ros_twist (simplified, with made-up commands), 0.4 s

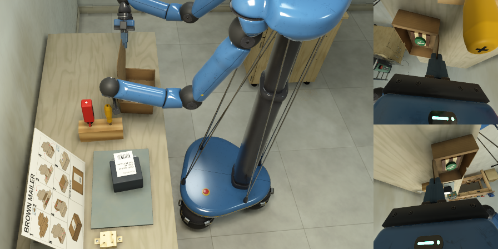R 602 -140 183, -10 60 -79, -99 -13 3, 2. L 559 165 182, 7 -61 -79, 99 14 -2, 2. Base. Camera 184 1304 1463, 3 -62 -78, -99 -14 7

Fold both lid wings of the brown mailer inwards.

right_twist: {linear: {x: -0.061, y: 0.007, z: -0.002}, angular: {x: 0.00, y: -0.08, z: -1.13}}
right_gripper: {position: 0.000}
left_twist: {linear: {x: -0.055, y: -0.024, z: -0.001}, angular: {x: 0.03, y: -0.07, z: 1.14}}
left_gripper: {position: 0.000}
cmd_vel: {linear: {x: 0.000, y: 0.000}, angular: {z: 0.000}}
